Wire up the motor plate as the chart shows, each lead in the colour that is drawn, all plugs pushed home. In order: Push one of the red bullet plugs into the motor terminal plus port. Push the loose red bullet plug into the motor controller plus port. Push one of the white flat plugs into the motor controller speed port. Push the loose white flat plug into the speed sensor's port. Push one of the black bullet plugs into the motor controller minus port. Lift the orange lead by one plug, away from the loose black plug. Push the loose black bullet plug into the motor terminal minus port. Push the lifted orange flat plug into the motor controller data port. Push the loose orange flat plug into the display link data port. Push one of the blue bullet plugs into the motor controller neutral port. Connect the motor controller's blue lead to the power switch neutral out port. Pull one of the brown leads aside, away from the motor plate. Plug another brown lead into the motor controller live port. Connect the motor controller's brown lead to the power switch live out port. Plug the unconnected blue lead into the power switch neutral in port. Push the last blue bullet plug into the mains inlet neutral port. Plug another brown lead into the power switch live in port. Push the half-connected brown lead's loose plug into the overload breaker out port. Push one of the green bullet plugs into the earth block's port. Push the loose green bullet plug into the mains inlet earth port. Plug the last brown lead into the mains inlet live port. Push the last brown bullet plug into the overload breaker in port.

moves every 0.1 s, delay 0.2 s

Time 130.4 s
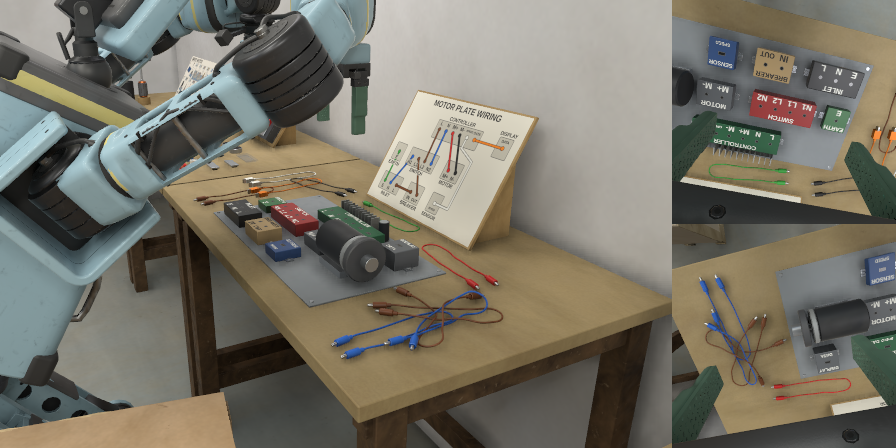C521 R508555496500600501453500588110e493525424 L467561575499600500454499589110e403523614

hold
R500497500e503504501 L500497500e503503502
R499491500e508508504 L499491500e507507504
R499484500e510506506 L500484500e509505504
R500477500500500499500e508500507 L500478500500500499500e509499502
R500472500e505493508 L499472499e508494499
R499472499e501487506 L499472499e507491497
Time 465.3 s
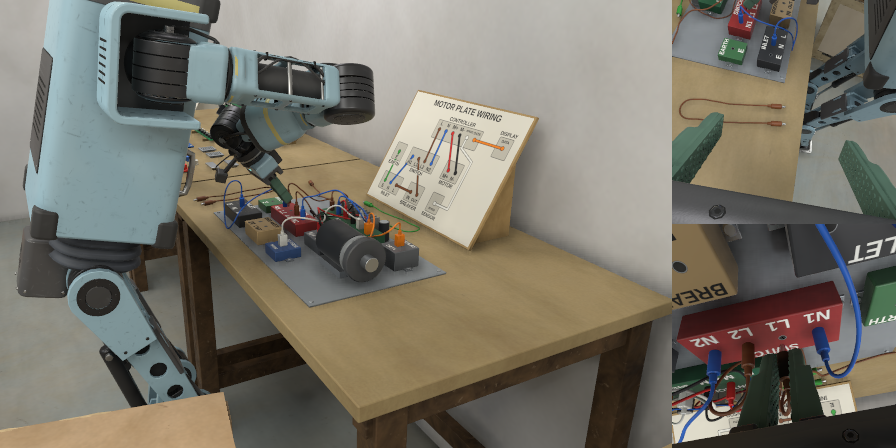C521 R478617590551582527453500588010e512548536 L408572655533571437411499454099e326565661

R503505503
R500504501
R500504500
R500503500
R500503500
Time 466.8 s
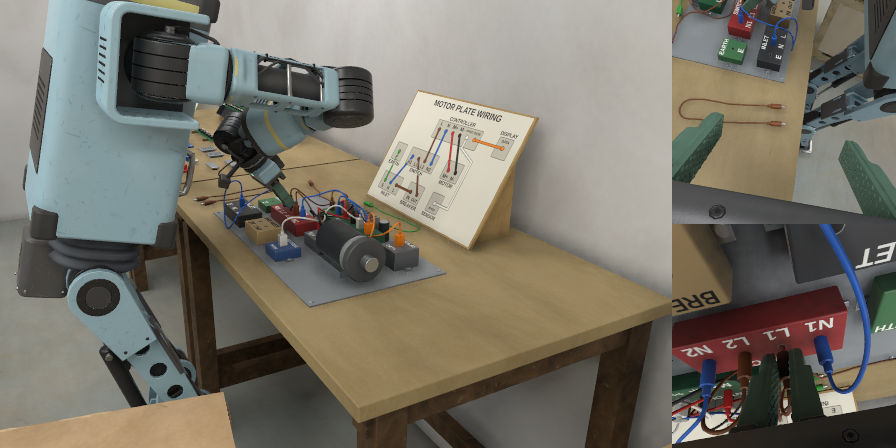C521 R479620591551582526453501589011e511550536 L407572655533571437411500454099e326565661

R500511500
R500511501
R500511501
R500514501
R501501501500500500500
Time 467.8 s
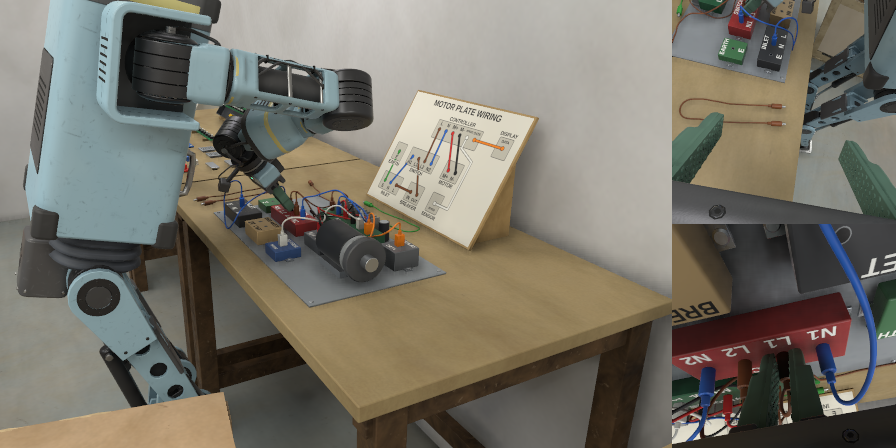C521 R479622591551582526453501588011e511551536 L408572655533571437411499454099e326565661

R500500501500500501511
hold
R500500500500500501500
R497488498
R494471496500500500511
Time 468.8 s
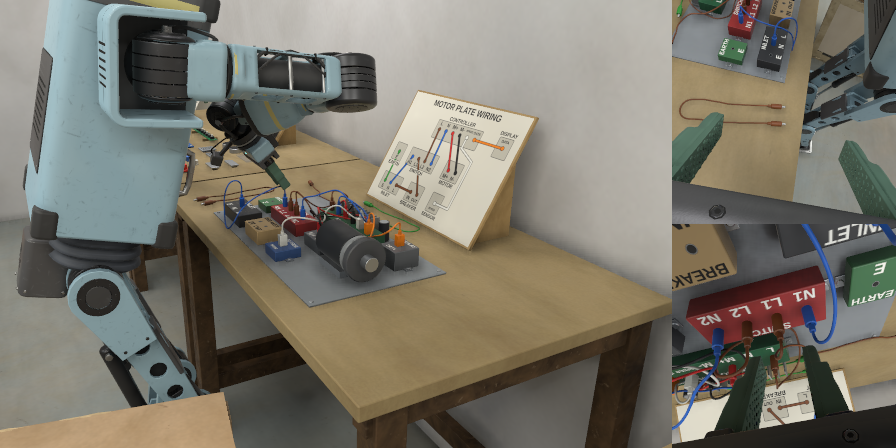C521 R475605589548583527455497589033e513541536 L408572655533571437411500454099e326565661

R506491538519520523500
R508495540521519521500
R508498541522519520500
R508501544523520519500
R510503547522521518500
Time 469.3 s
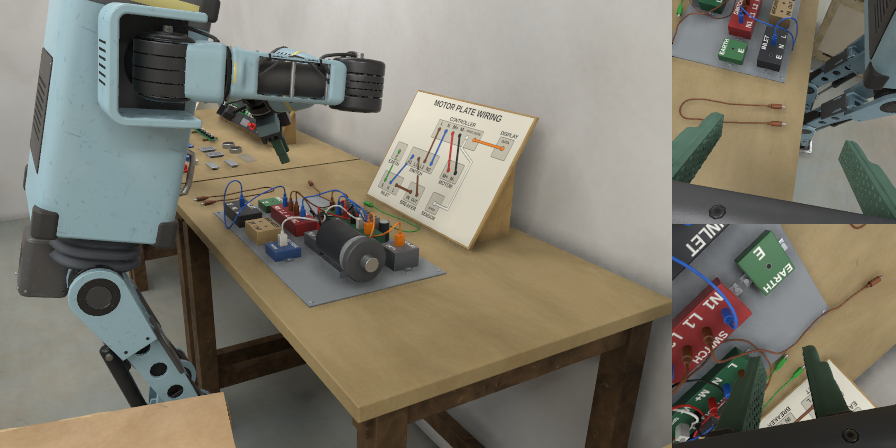C521 R476595607526587541495459591033e516545529 L408572655533571437411499454099e326565661

R511506550519522519500
R511509553514523522500
R510512551509523525500
R509513546506521527500
R508515541506520528500
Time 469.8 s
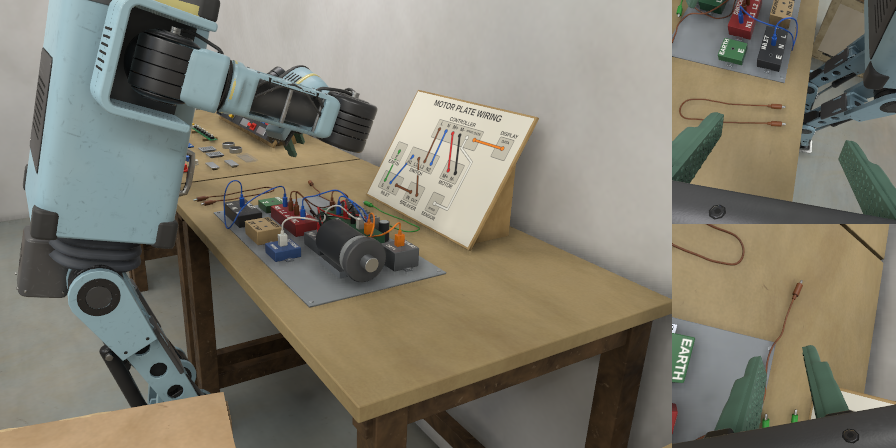C521 R482597633516577562548439563033e509561532 L408572655533571437411500454099e326565661

R507518538506520529500
R506522534507519528500
R505526531510519527500
R503533525511518525500
R501539518510517521500
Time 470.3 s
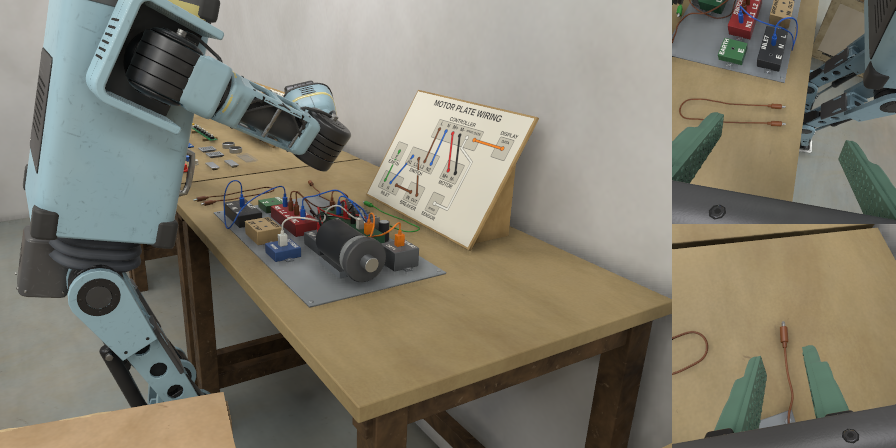C521 R486605656499575567591473531033e497572543 L408572655533571437411500454099e326565661

R500538513507512513500
R499534509
R499522506
R499509502501500500500
hold
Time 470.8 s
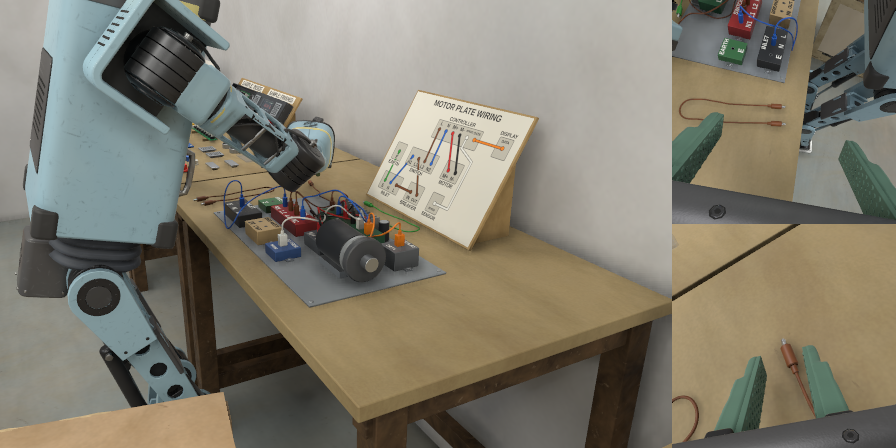C521 R488623665495563577600502505033e484582546 L408572655533571437411500454099e326565661

hold
hold
R500502502
R500503504502500499500
R500502505504500499500
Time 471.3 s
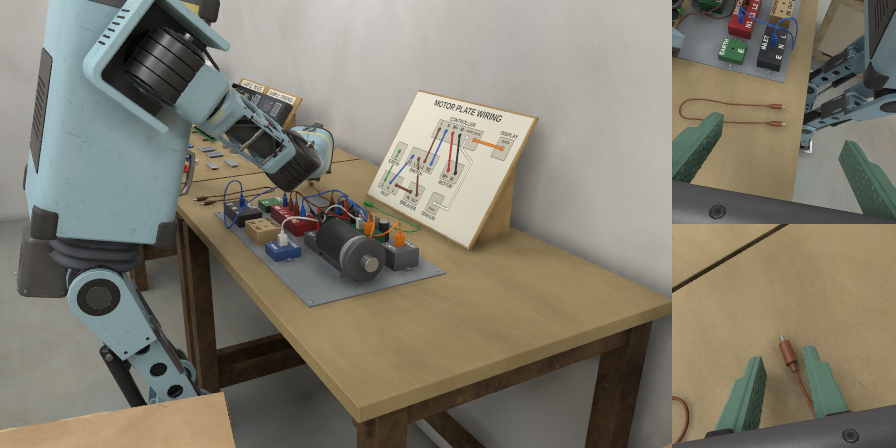C521 R488626666495563578600502505033e483583546 L408572655533571437411500454099e326565661

R500503505504499499491
R500503505
R500503505501500500500
R500503505501500500500
R500503504501500500500
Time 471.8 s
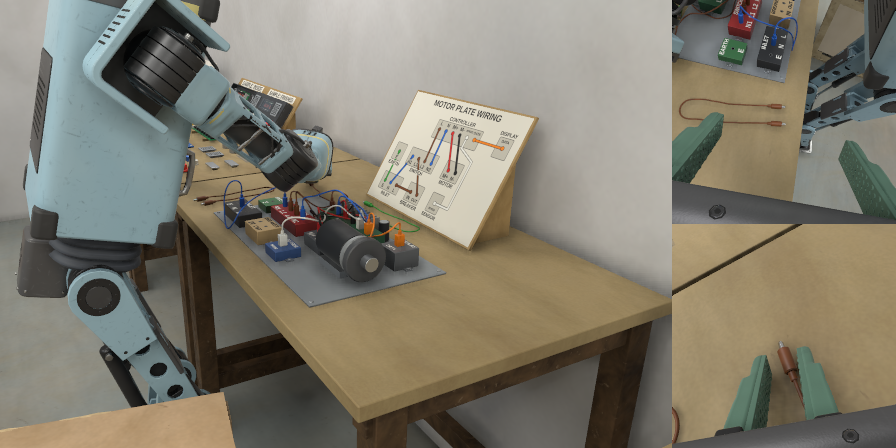C521 R488627668495559581600500506024e481583548 L408572655533571437411499454099e326565661

R500504503
R500505501
R501506500
R500506500
R500506500
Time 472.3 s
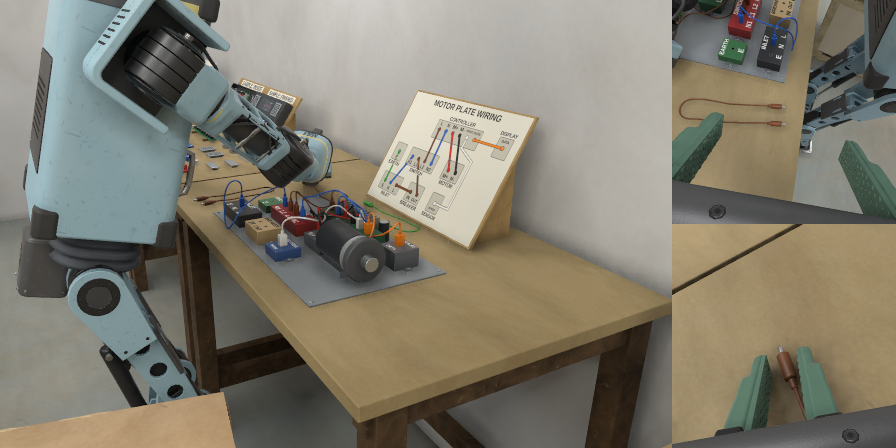C521 R488629670495558581600500506024e479582550 L408572655533571437411500454099e326565661

R500500500
hold
hold
hold
hold
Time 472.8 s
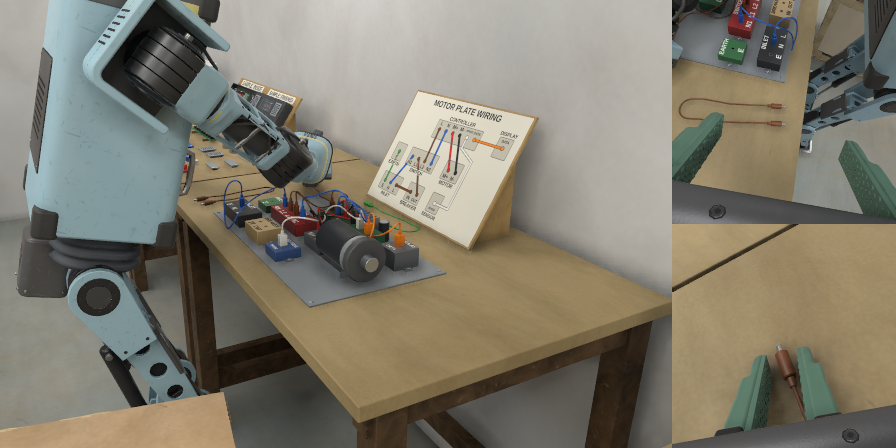C521 R488630670495558581600500506023e479582551 L408572655533571437411499454099e326565661

hold
R500500500500500500476
hold
hold
hold
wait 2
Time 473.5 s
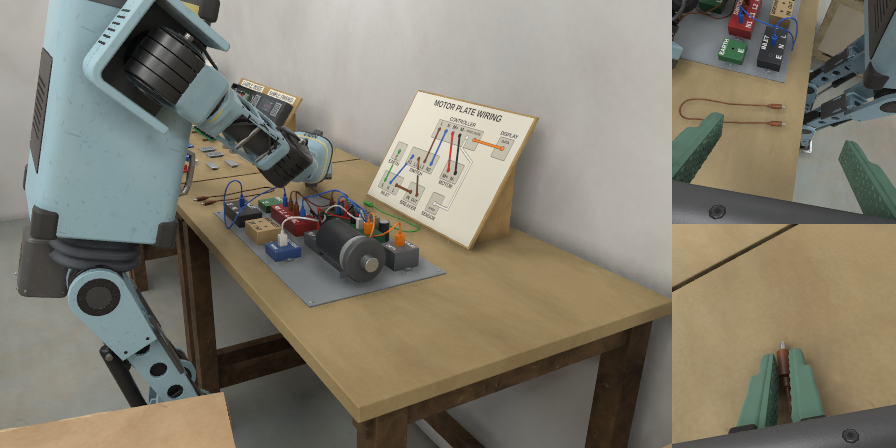C521 R488630670495558581600500506011e479582551 L408572655533571437411500454099e326565661

hold
R500484500500499499500
R500466499
R501453495499497497500
R501449487497495496500
R503455471496494494500
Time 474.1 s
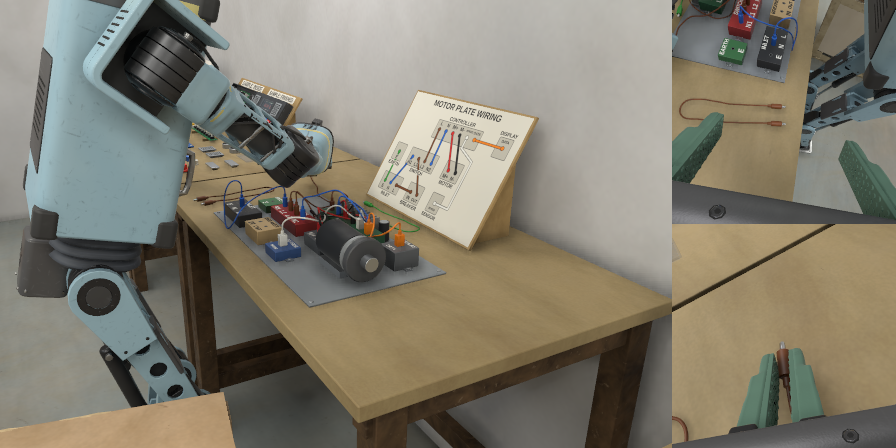C521 R488620670495558581600498507011e482581549 L408572655533571437411500454099e326565661

R505465456496493493500
R506476446495493491500
R506481442493494490500
R505486441490495489500
R505488441487496488500
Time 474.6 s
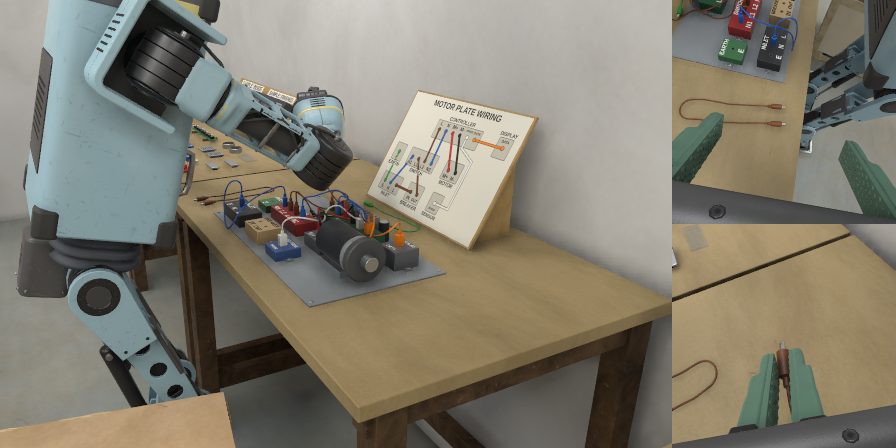C521 R490600649496565576597485519011e499578533 L408572655533571437411500454099e326565661

R504490440484496487500
R502491439481497487500
R500493439478498487500
R498495439475498487500
R495497440472498488500
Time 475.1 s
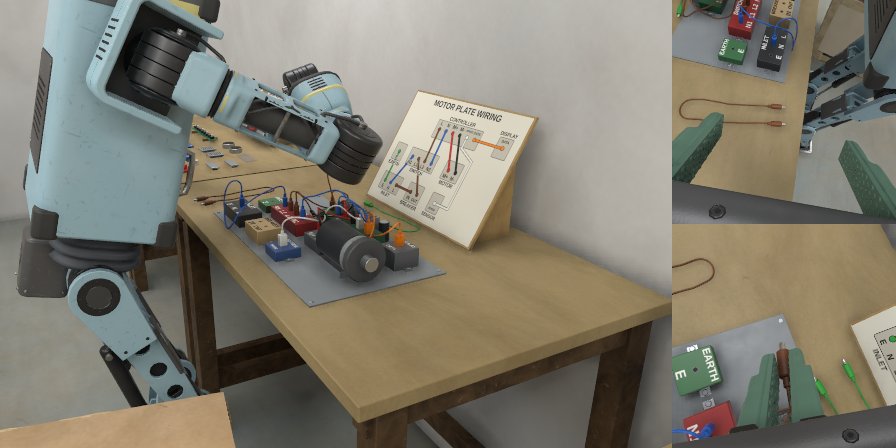C521 R492593616509582556590469531011e512570516 L408572655533571437411500454099e326565661

R490499440471498490500e510469507
R483499442470498492500e510459513
R476498444470497493500e507452522
R467495451471496494500e500448534
R460496457471496495500e491448545
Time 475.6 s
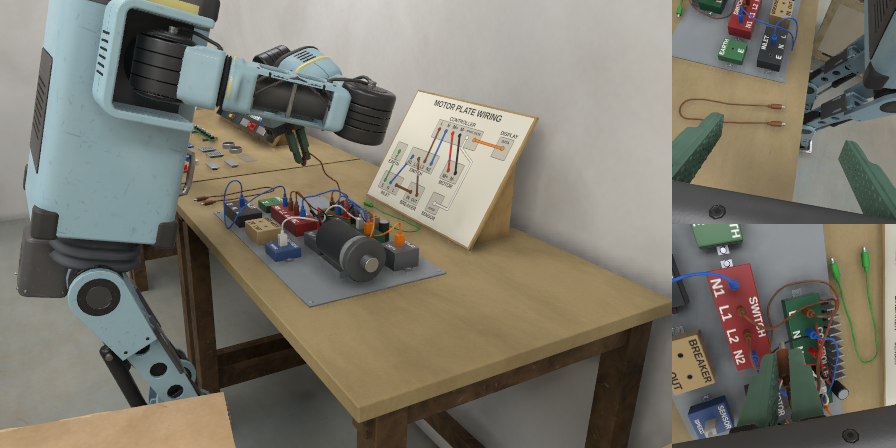C521 R486592584526596511582472550011e518553516 L408572655533571437411500454099e326565661

R459509464473496496500e481459551
R465526472475496497500e475475551
R479541483478496497500e472488548
R493548494483497497500e472497541
R499543500491498499500e481508525
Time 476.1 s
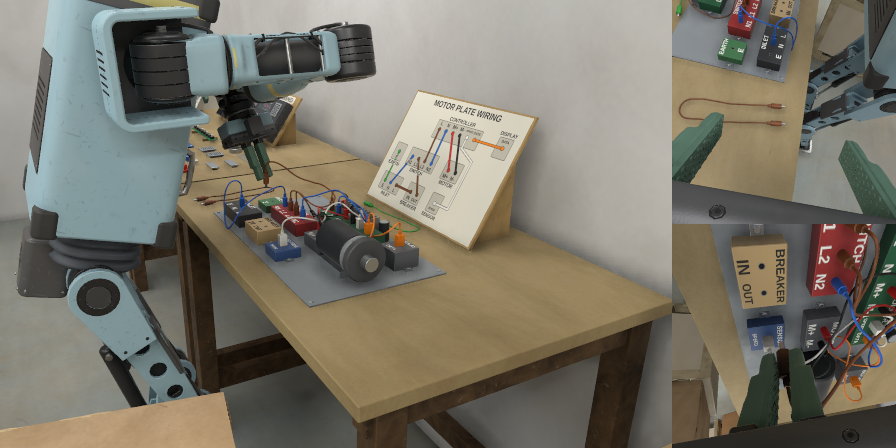C521 R467599564536587467575493565011e512531539 L407572655532571437411499454099e326565661

R500532501e491513510
R500517499e497510502
R500505499
R500501500500500500500
hold
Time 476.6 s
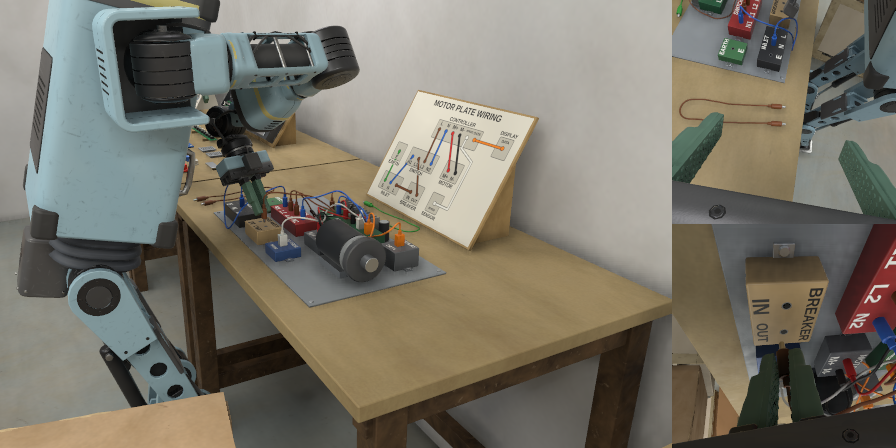C521 R467616563539582458574500568011e503534551 L408572655533571437411500454099e326565661

hold
R501501502
R502503503
R502504502
R501504501
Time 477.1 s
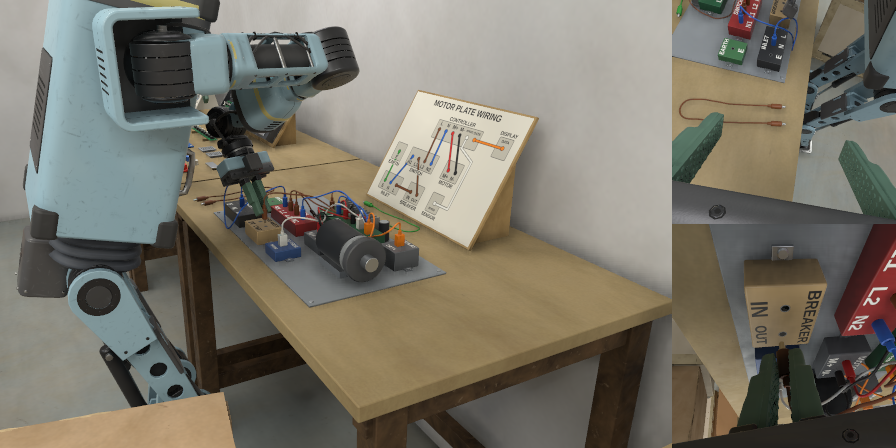C521 R467617564539582458574500568011e503534551 L408572655533571437411500454099e326565661

R500503500
R500503500
R500503500
R500503500
R500503501
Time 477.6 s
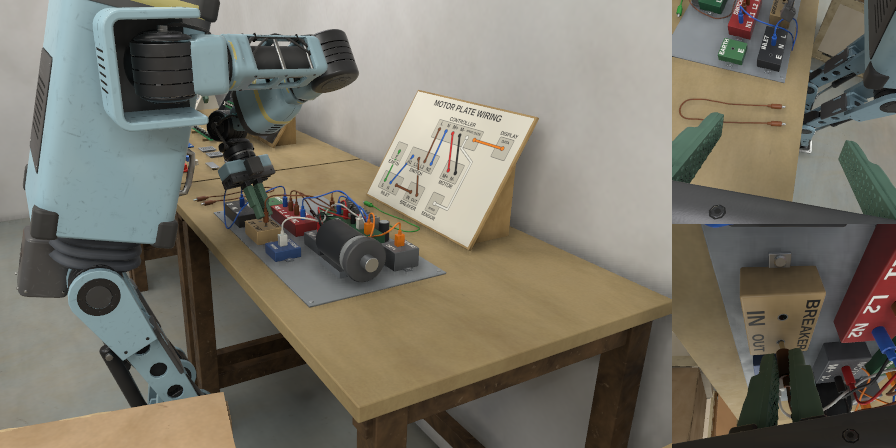C521 R467618564539582458574500568011e503535551 L407572655533571437411500454099e326565661

hold
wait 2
R500503500
R500506500
R500508500
R500509500
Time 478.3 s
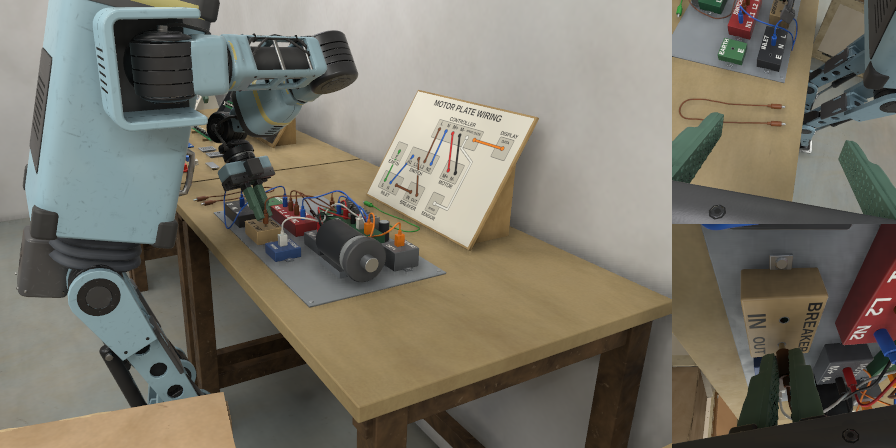C521 R467619564539582457574500567011e502536552 L407572655533571437411500454099e326565661

R500510500
R500509500
R500511500
R500513500
R501500500501500501500
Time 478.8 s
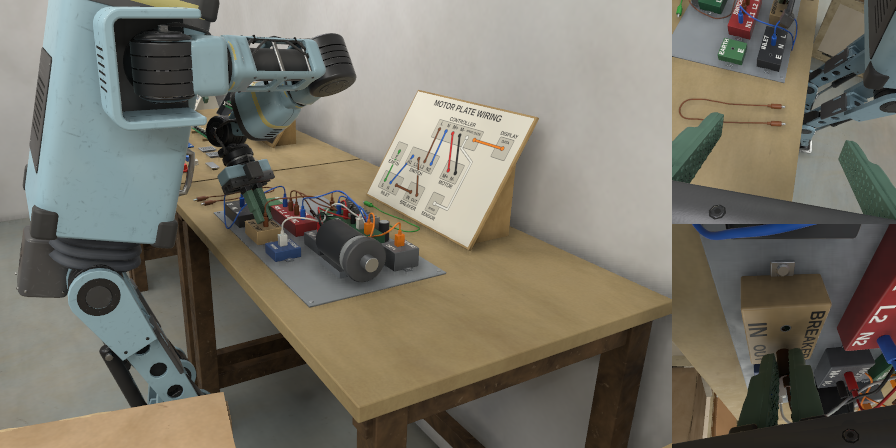C521 R467621564540581457574500568011e501538553 L407572655533571437411500454099e326565661

hold
hold
hold
hold
hold
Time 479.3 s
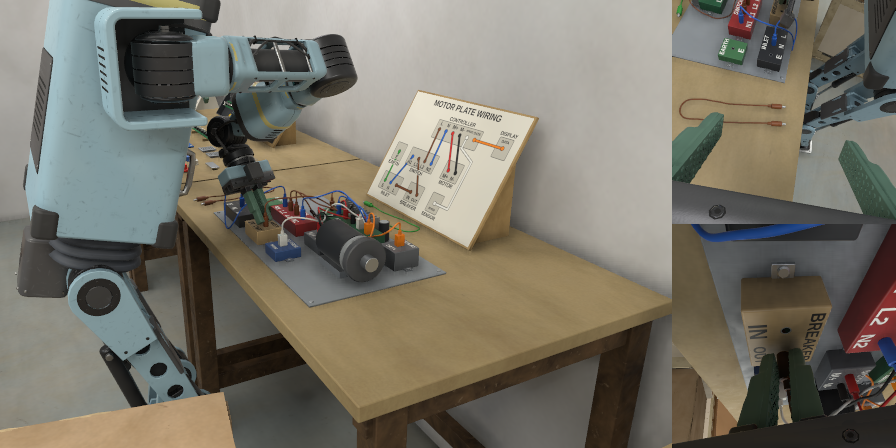C521 R467621564539582457574500568011e502538552 L408572655533571437411499454099e326565661

R500500500500500500500
hold
hold
hold
R500500500500500500511
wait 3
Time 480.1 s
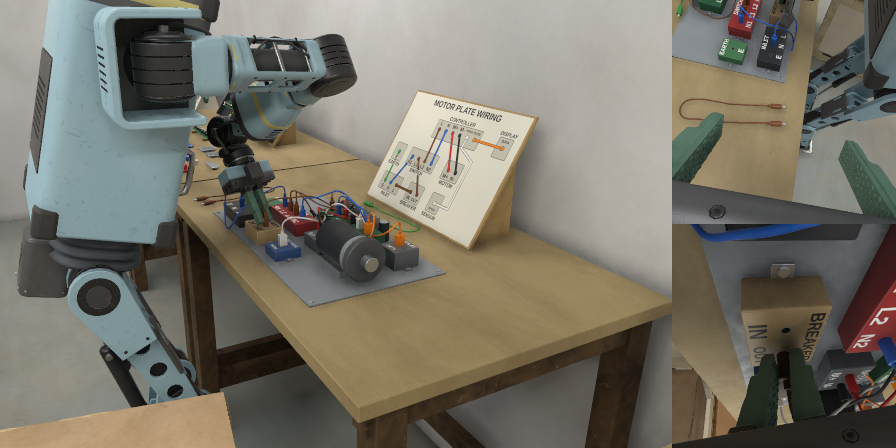C521 R467621564539582458574500567019e502537552 L408572655533571437411500454099e326565661

R499497501
R497482503
R494466506501500500511
R492454509501500501500
R495451512502500502500
R511460522507500507500
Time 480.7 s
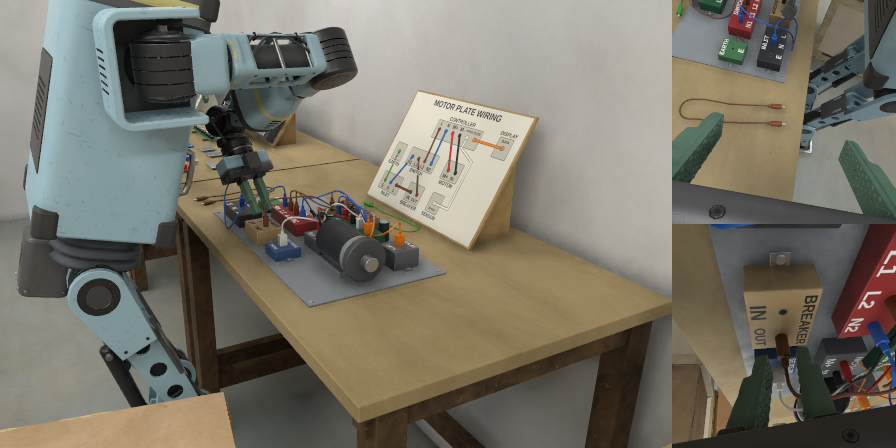C521 R466614566539582458574499568024e502533552 L408572655533571437411500454099e326565661

R528472530513501512500
R540483533517501516500
R544492534519501518500
R545499534522501520500
R546503534523501521500
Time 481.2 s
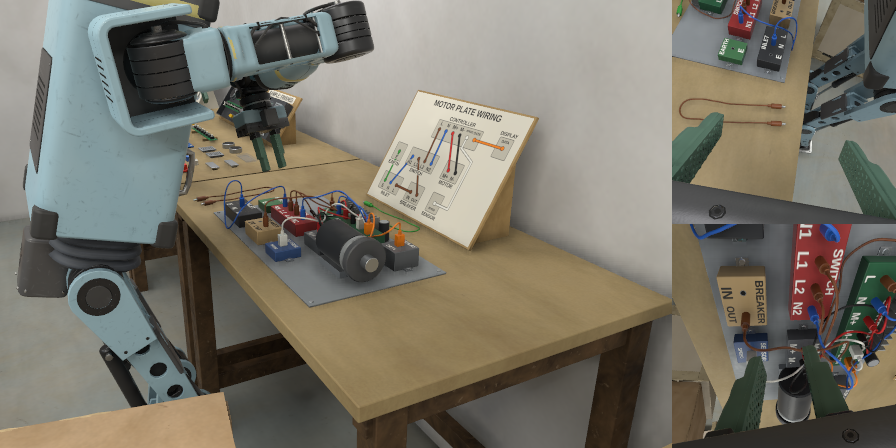C521 R477594581520595477574500567033e515523532 L408572655533571437411500454099e326565661

R547507533524501521500
R547511533525502521500
R545516532524502520500
R544522531523501519500
R540530529522501518500
